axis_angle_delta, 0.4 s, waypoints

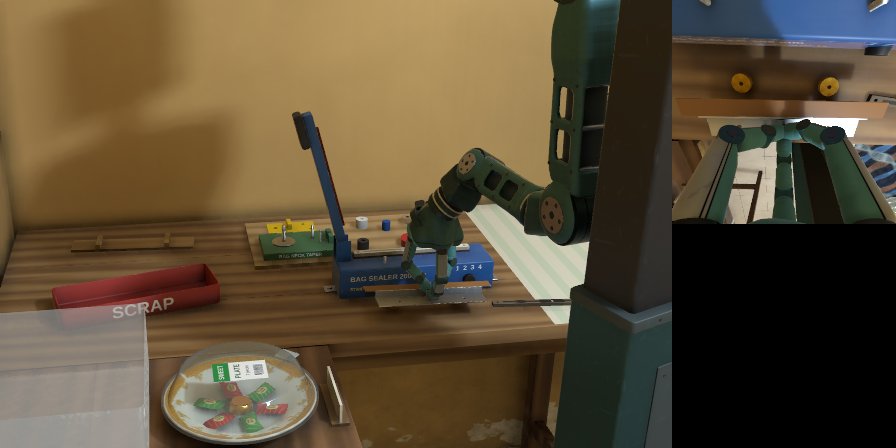R 357 16 60, 0 0 -100, -75 -66 -1, 0, tips 0 -7 147, 6 3 147, -10 6 150. Base. Camera -856 953 834, 79 -48 -39, -51 -86 1

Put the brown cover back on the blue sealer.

position: 6.9 -2.9 5.2; rotation: -0.04 0.32 -0.95 1.4; gripper: 2.0; thumb: 0.0 1.6 -1.1; index: -2.4 -1.4 -2.2; middle: 3.1 -1.8 -2.7
base: 0.0 0.0 0.0
